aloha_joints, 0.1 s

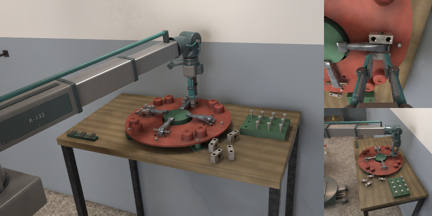R joints 17 93 217 204 0 -93 69, 889 -263 912, 0 0 -100, 100 7 0, 22. Torso joints 597. Camera -373 -805 1468, 80 44 -41, 45 -89 -9
[0.304, 1.630, 0.217, 0.204, -0.001, -1.629, 1.200, 0.23, 0.597]

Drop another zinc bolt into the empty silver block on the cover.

[0.401, 1.630, 0.227, 0.214, -0.001, -1.629, 0.937, 0.24, 0.597]
